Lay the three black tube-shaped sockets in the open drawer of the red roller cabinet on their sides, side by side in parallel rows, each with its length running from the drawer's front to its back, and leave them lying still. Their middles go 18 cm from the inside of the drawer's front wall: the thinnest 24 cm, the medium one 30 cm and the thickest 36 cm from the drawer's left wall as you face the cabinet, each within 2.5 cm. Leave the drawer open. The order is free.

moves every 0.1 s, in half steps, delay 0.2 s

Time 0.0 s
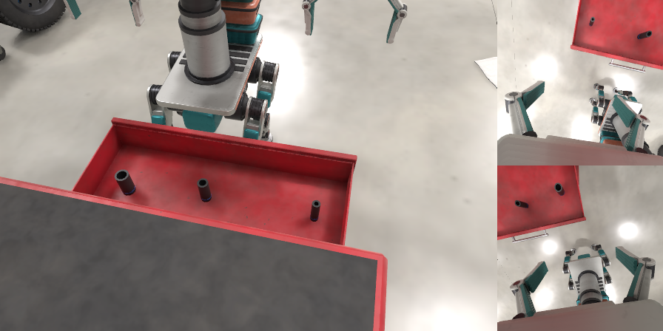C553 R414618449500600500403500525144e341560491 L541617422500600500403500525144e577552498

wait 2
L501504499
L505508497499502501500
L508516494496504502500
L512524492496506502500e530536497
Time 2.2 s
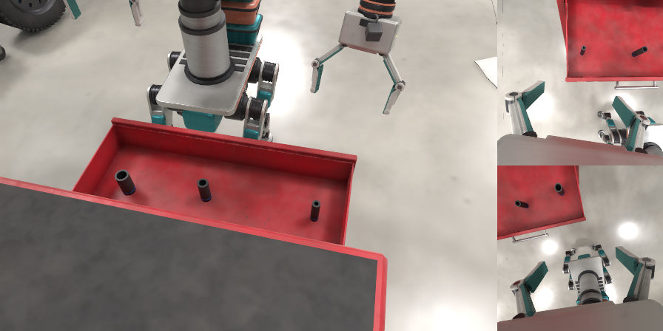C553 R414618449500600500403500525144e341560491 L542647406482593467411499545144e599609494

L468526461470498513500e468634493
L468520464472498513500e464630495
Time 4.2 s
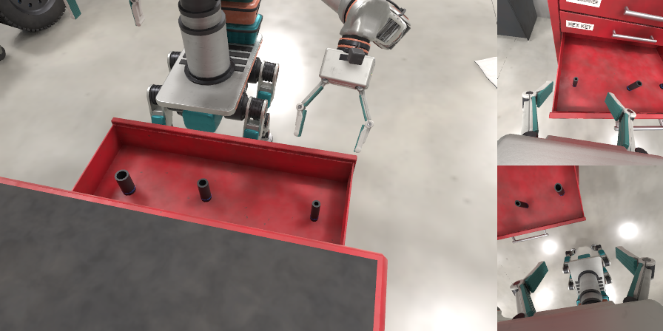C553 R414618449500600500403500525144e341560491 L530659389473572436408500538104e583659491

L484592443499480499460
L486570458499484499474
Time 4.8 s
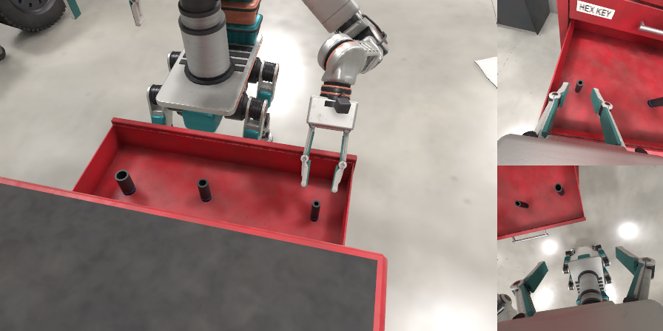C553 R414618449500600500403500525144e341560491 L527678378482572433403500525053e571671488

hold
L499516492
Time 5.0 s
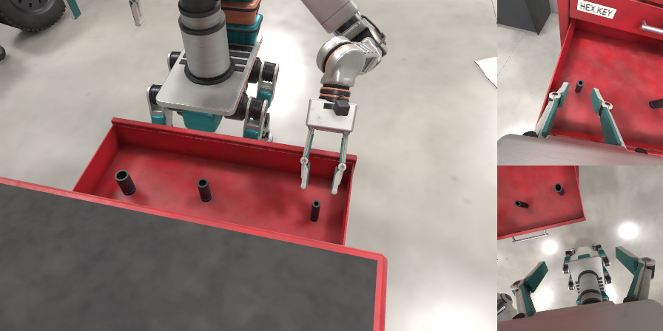C553 R414618449500600500403500525144e341560491 L527678378483572433403500525053e571672488

L496532483
L494550473
L492556469500500500480
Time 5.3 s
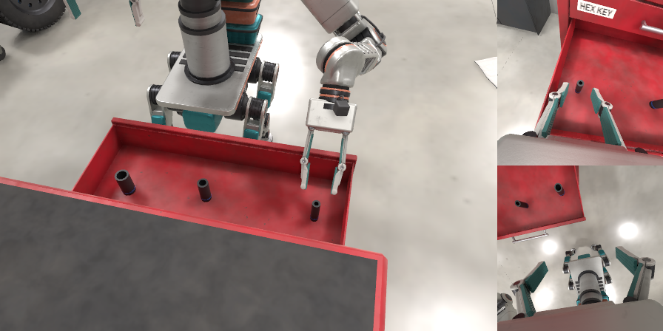C553 R414618449500600500403500525144e341560491 L527678377483572433403500525053e570672488

L494550473
L495536479
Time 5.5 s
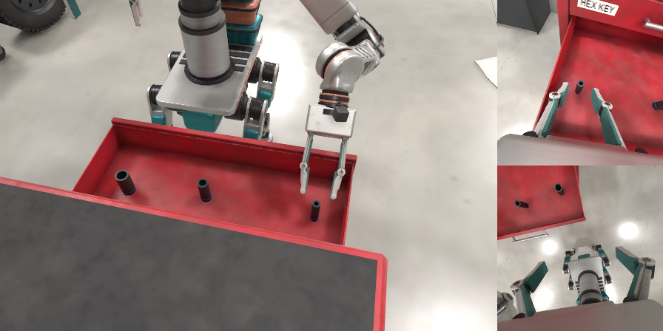C553 R414618449500600500403500525144e341560491 L527682376483572433403500525053e569673488

hold
L498510493
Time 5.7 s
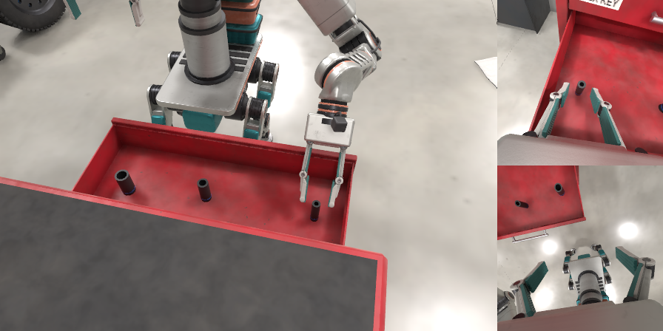C553 R414618449500600500403500525144e341560491 L526686373483572433403500525041e567675487

hold
L500502500500500500468
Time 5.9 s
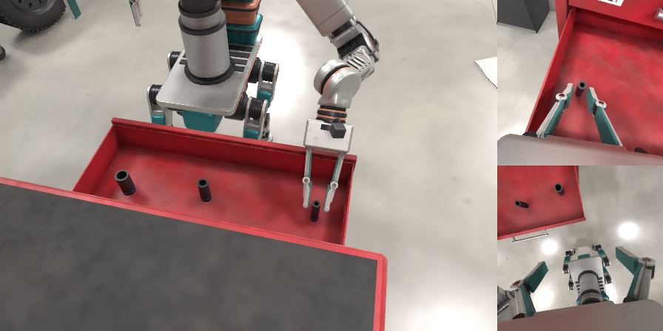C553 R414618449500600500403500525144e341560491 L526688372483572433403500525033e566676487

hold
hold
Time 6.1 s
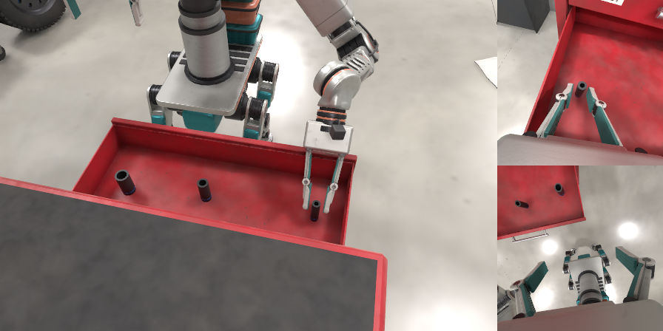C553 R414618449500600500403500525144e341560491 L526689372483572433403500525033e566676487

hold
L500498500
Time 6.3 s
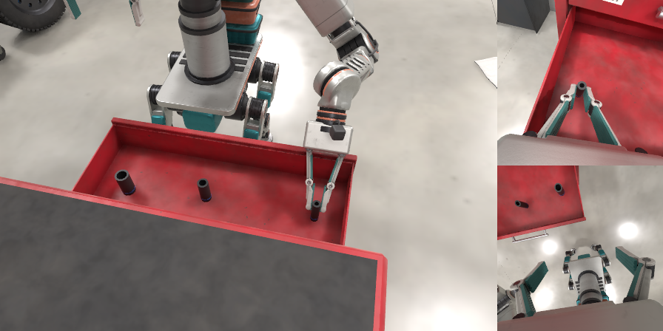C553 R414618449500600500403500525144e341560491 L526689372483572433403500525018e566676487

L500484500e498500496
L500468500
L500446500
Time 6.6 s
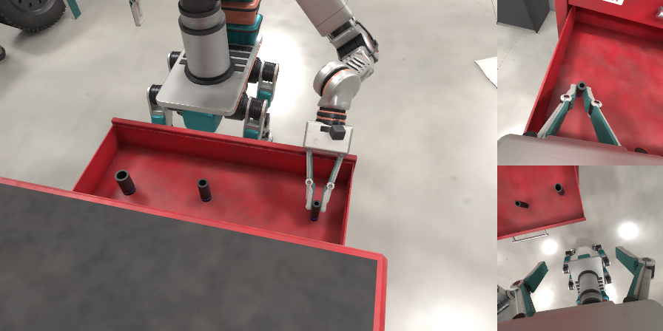C553 R414618449500600500403500525144e341560491 L526689372483572433403500525018e566676487

L500438500
L500448500
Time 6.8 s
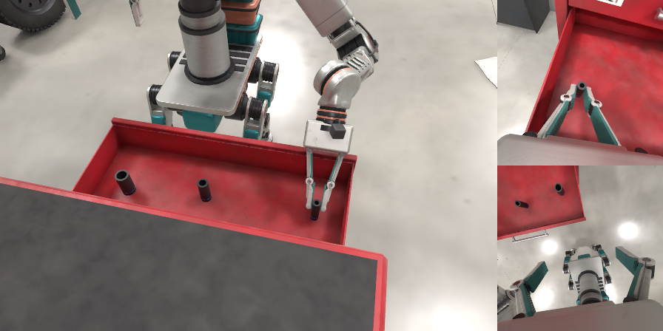C553 R414618449500600500403500525144e341560491 L526687372483572433403500525018e566676486

hold
hold
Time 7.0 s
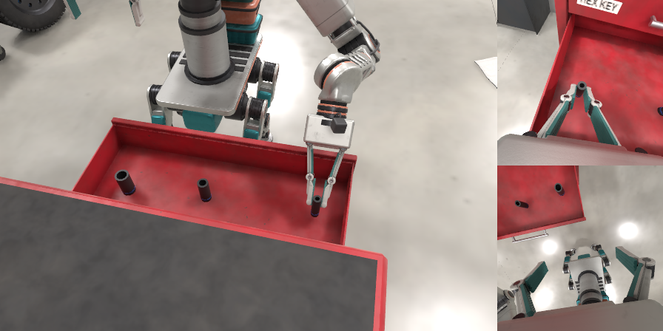C553 R414618449500600500403500525144e341560491 L526683372483572433403500525018e566674485

hold
hold
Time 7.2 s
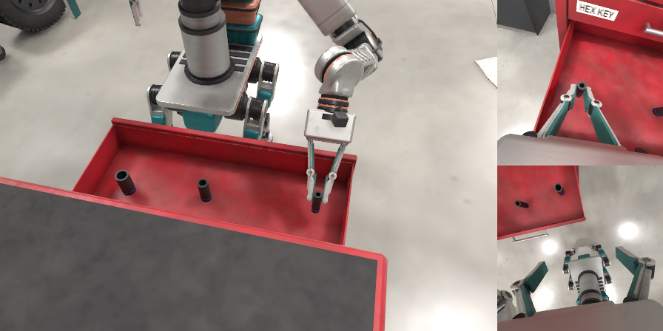C553 R414618449500600500403500525144e341560491 L526679372483572433403500525018e567672483

hold
L493500499495510490500
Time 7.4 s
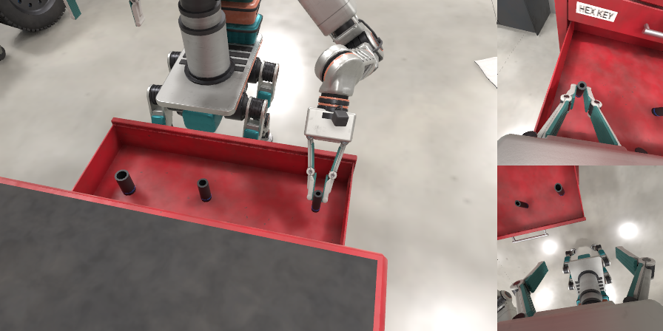C553 R414618449500600500403500525144e341560491 L526679372483572433403500525018e567672483

L483500498493524478500
L464500498487550454500
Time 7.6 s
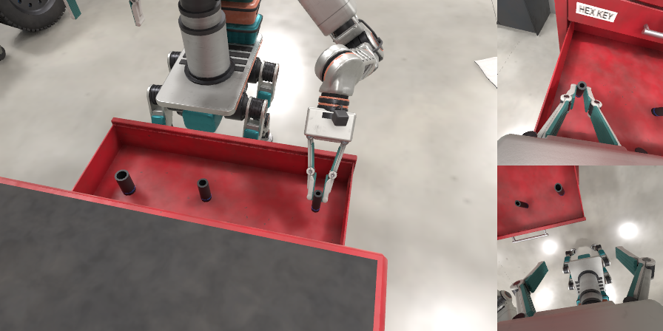C553 R414618449500600500403500525144e341560491 L526679372483572433403500525018e567672483

L449500497482572433500e509478481
L435502495477592415500e508474475
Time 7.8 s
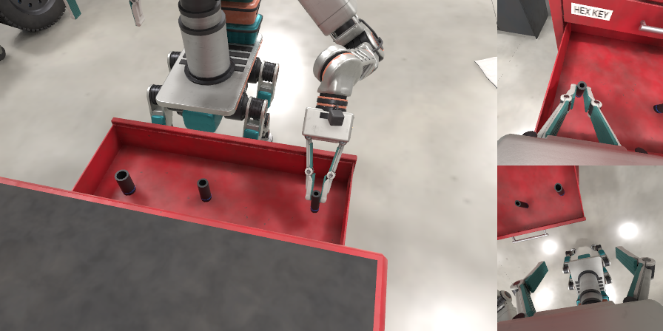C553 R414618449500600500403500525144e341560491 L524679372483572433405506531018e568672483

L426502496475602405500e505472470
L423502496471606400500
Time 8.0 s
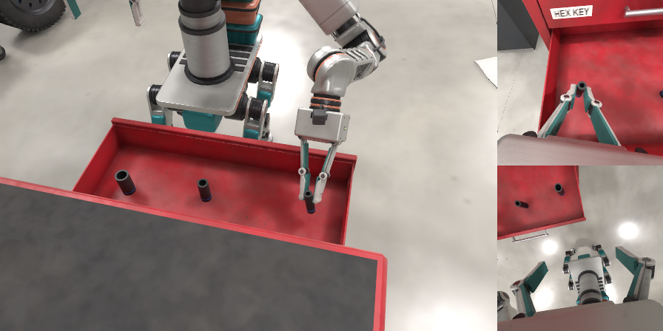C553 R414618449500600500403500525144e341560491 L520679371483572433416525548018e568670482

L422502495471608397500
L420502496471610397500
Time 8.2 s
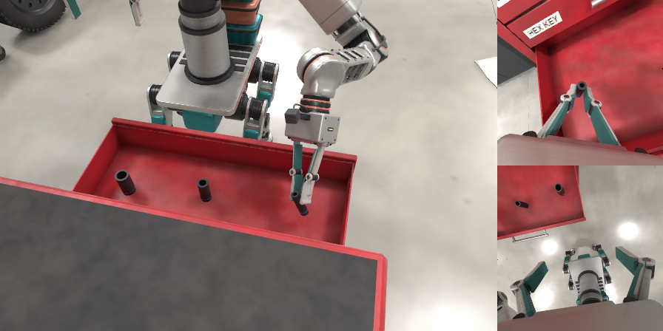C553 R414618449500600500403500525144e341560491 L515679371483572432440547565018e569668479

L422502495471610397500
L422502495471610397500
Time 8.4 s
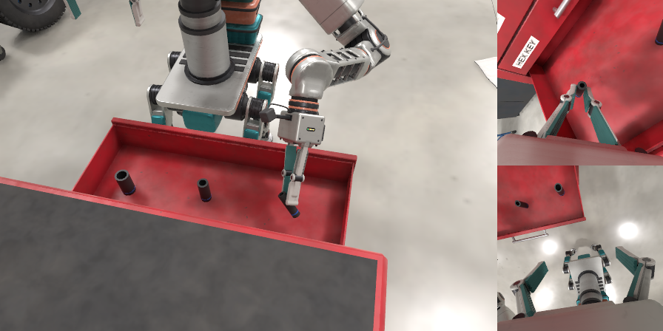C553 R414618449500600500403500525144e341560491 L509679370483571432476564573018e569666476

L423502496471608397500e482474457
L423504496473608395500e478476456
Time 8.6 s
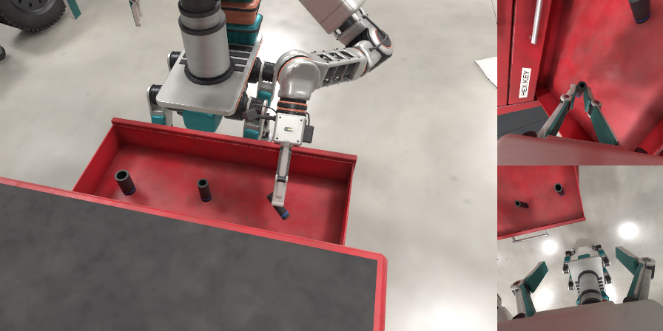C553 R414618449500600500403500525144e341560491 L503680370483571431515571569018e569663473

L420510496473608395500e472480456
L422532495473608395500
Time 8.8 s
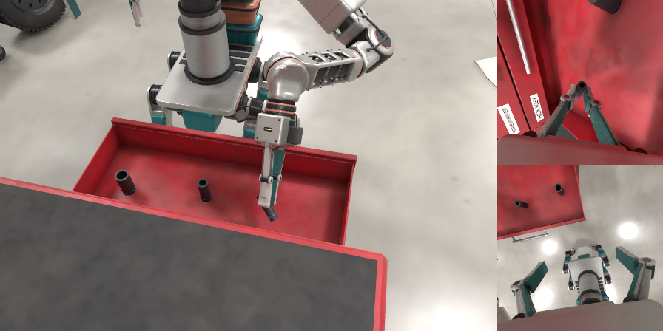C553 R414618449500600500403500525144e341560491 L497680370483570431552566554018e568660470

L423558496473604398500
L435576495475592411500
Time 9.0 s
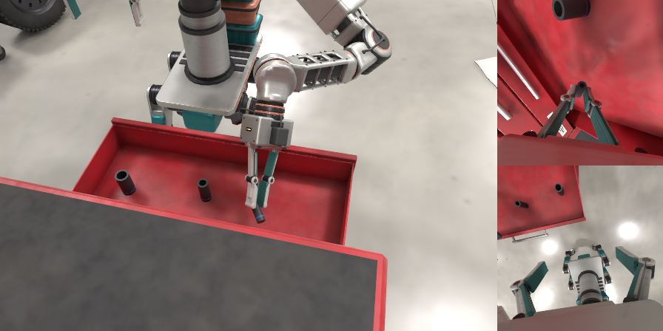C553 R414618449500600500403500525144e341560491 L491681369483570431581550531018e566659466

L446580498479574428500
L466566499486550453500
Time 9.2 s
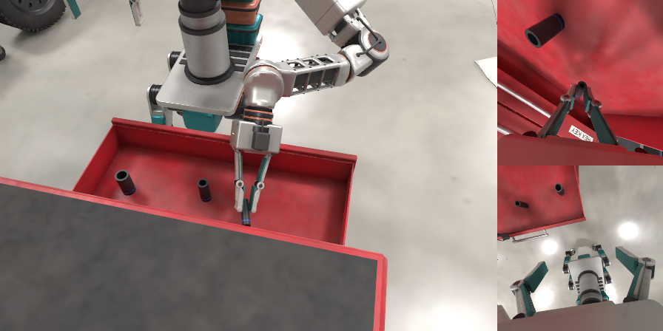C553 R414618449500600500403500525144e341560491 L485685369483570431596527504018e563658463

L480544501491528474512
L493524499
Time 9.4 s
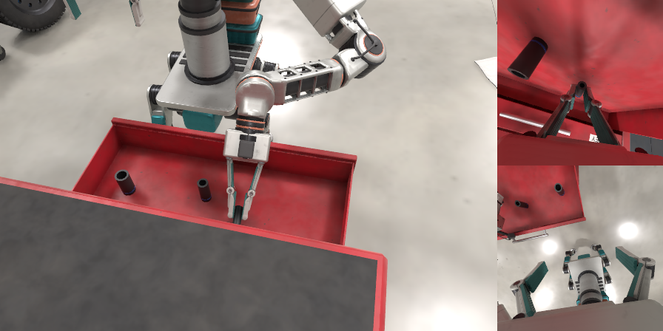C553 R414618449500600500403500525144e341560491 L481691369483570431598508483018e561658462

hold
L500504500
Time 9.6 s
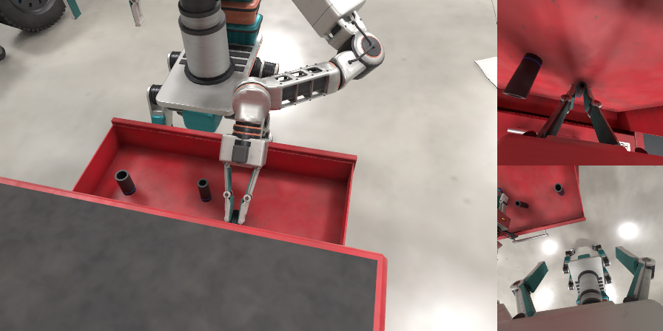C553 R414618449500600500403500525144e341560491 L479695369482569430597501476018e560659462

hold
hold
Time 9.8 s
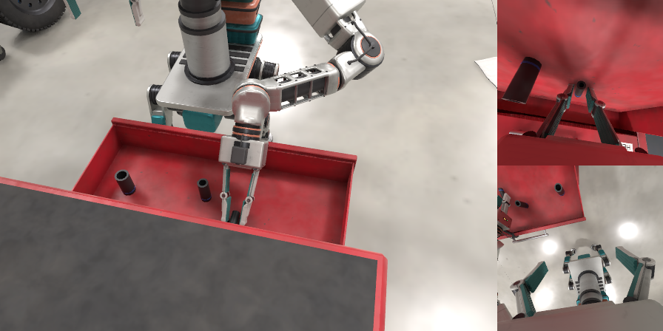C553 R414618449500600500403500525144e341560491 L479695369482569430597500475030e560659462

hold
hold
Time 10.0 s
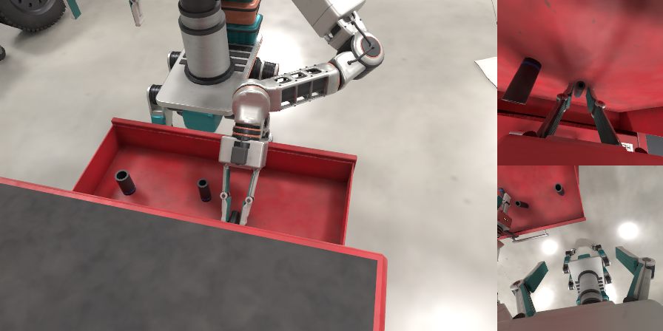C553 R414618449500600500403500525144e341560491 L479696369482569430597500475030e560659462

hold
hold
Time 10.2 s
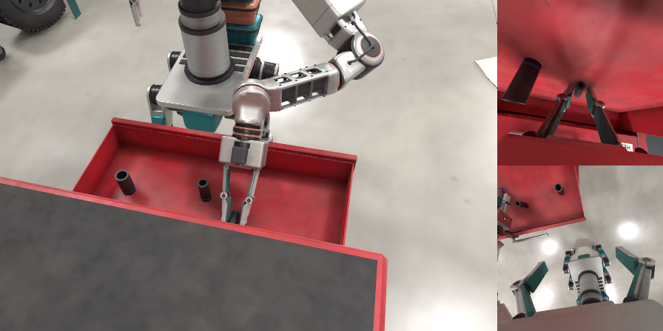C553 R414618449500600500403500525144e341560491 L479696369482569430597500475030e560659462

hold
hold
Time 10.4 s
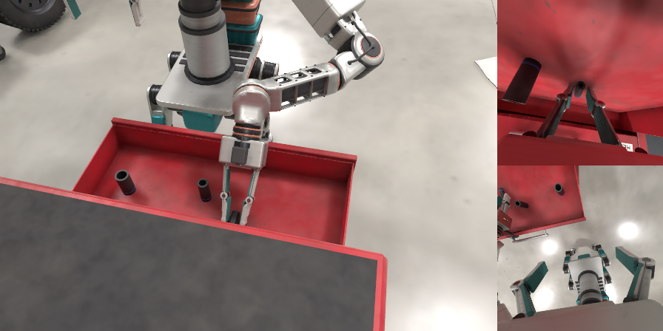C553 R414618449500600500403500525144e341560491 L479696369482569430597500475030e560659462

L500474500
L500442500501500501500
L499398501503498505500
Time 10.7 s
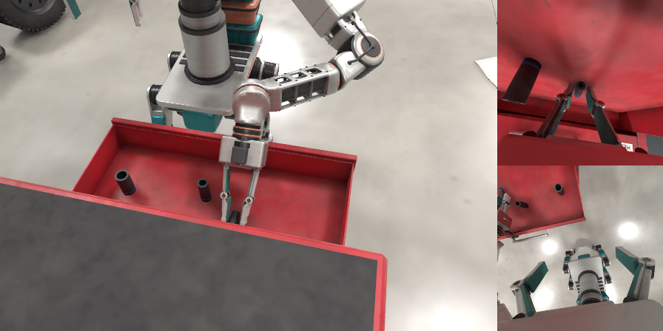C553 R414618449500600500403500525144e341560491 L479696369482569430597500475030e560659462

L498374506508492515510
L494390513522482536500
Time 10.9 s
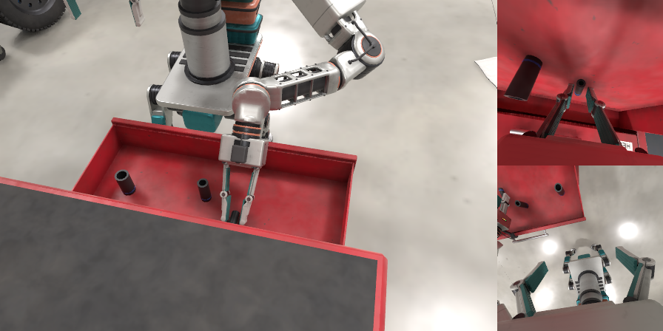C553 R414618449500600500403500525144e341560491 L479693369482569430597500475030e560658461

L488422519537470557520
L486460525556456576500
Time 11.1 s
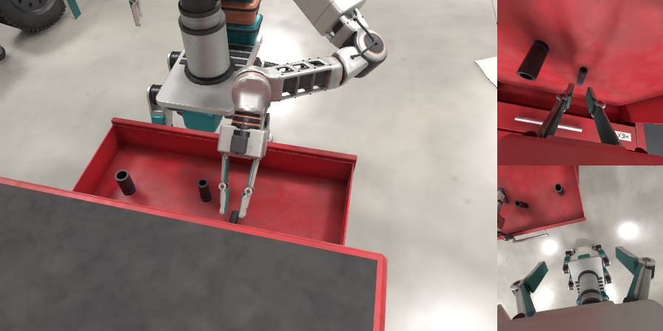C553 R414618449500600500403500525144e341560491 L479684369481570431597502476030e561655459

L483480528569446585510
L482490532579440586500
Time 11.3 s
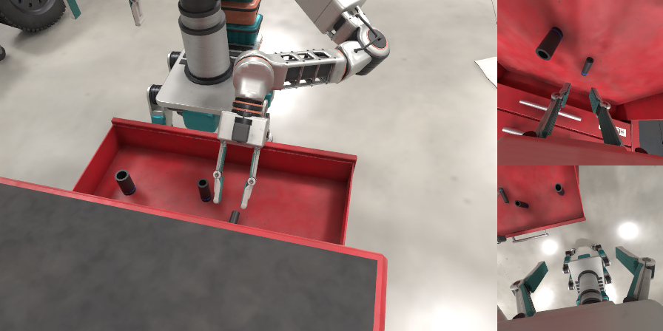C553 R414618449500600500403500525144e341560491 L478676370477572435597516483050e561652458

L481494534586438584500
L479496532592436577500
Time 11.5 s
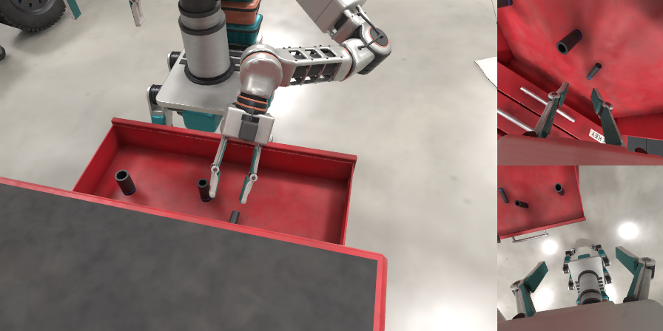C553 R414618449500600500403500525144e341560491 L477674372469576443592538500061e562651458

L479498532598434571500
L476498533603434562500
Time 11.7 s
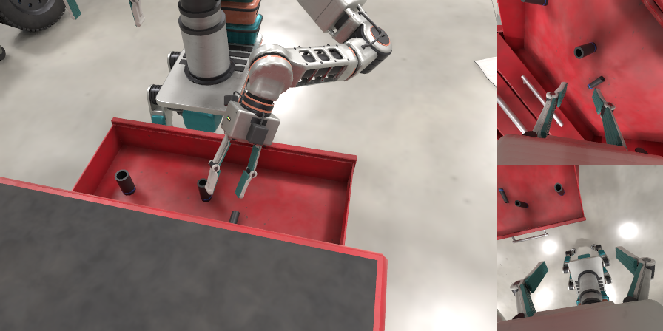C553 R414618449500600500403500525144e341560491 L476674375459579454580555524060e562650457

L478500534607434555500
L479508532610438544500
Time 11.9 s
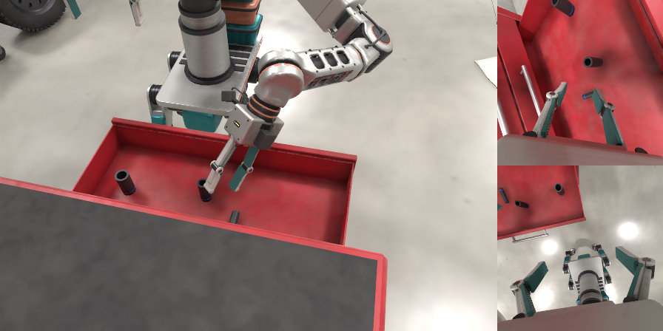C553 R414618449500600500403500525144e341560491 L474674377450580466562560551060e562649457

L479516530607442536500
L482524524589454526500
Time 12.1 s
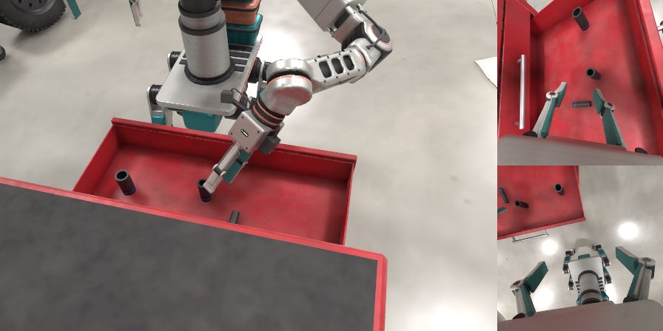C553 R414618449500600500403500525144e341560491 L473674380442579479542550576060e561648455

L487524518568468517500
L494518510542480510500
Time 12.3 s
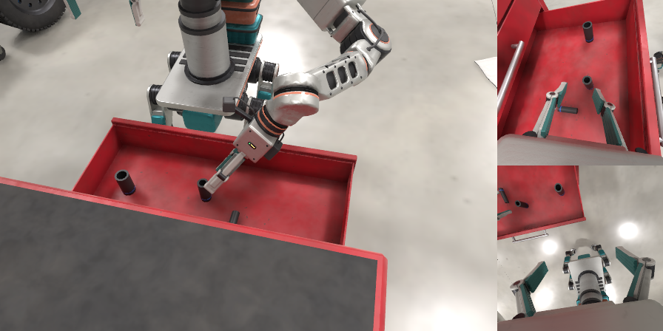C553 R414618449500600500403500525144e341560491 L471675382436577492523529593060e559647454

L498510506
hold
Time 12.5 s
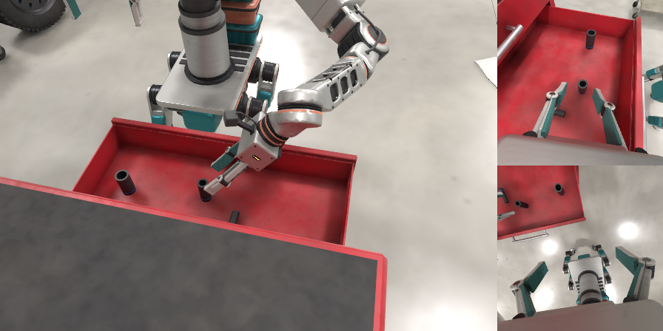C553 R414618449500600500403500525144e341560491 L470677384432573501512509599060e558647453

L499502501503500500500
hold
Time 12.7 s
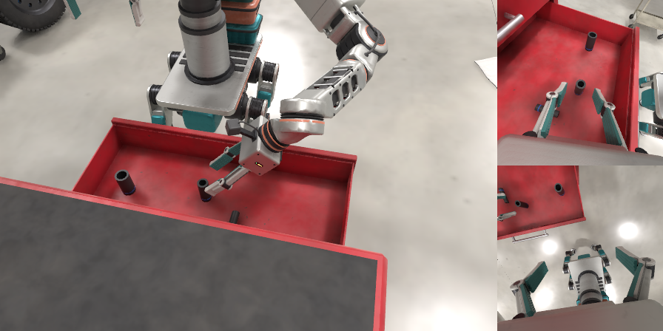C553 R414618449500600500403500525144e341560491 L469678384431572505508501600061e557647452

hold
hold
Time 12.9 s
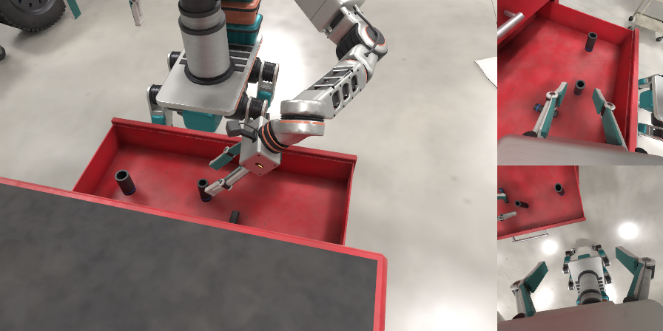C553 R414618449500600500403500525144e341560491 L469678384430572505507500600060e557647452

L492514501
L482530500
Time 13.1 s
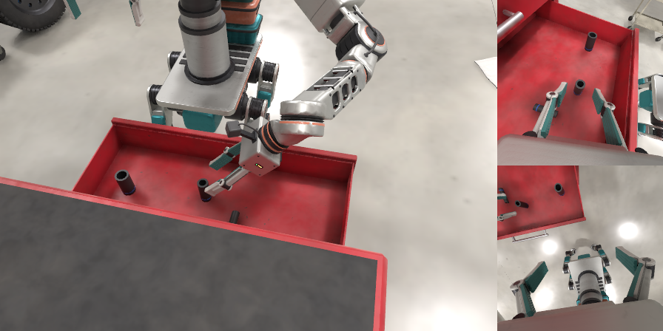C553 R414618449500600500403500525144e341560491 L469678384431572506508500600060e557647452

L472550499
L467558501499500499480
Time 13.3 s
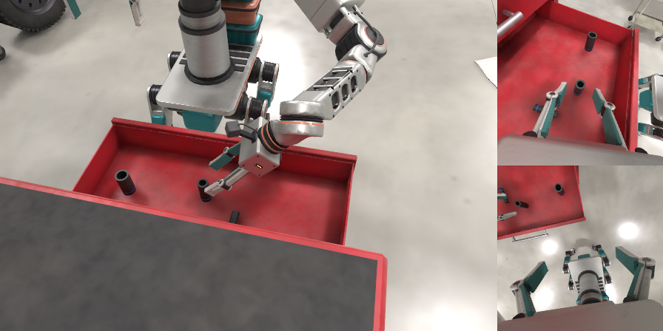C553 R414618449500600500403500525144e341560491 L469679384431572506508500600060e557647452

L472552502
L477538501
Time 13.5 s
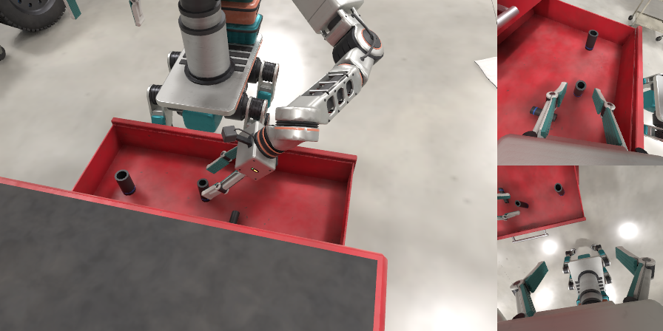C553 R414618449500600500403500525144e341560491 L467683384431572506508500600060e555649452

hold
hold
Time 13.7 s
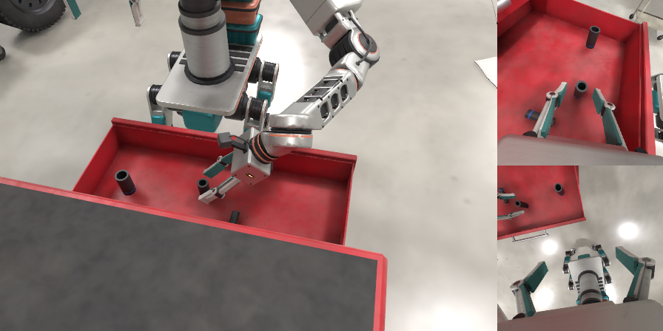C553 R414618449500600500403500525144e341560491 L465686384431572506508500600060e553651452

hold
L500502500500500500460
